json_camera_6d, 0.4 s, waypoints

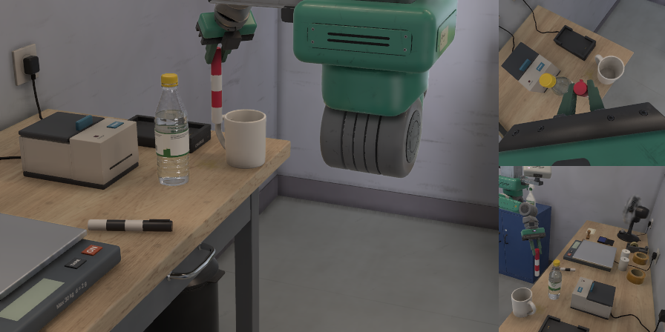R -71 -232 1756, -25 51 82, 92 -15 37, 21. Camera 723, -1 -93 -37
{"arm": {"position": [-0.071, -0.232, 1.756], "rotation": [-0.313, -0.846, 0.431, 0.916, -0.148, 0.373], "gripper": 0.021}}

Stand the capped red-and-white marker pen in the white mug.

{"arm": {"position": [-0.023, -0.260, 1.856], "rotation": [-0.205, -0.865, 0.457, 0.965, -0.102, 0.240], "gripper": 0.000}}
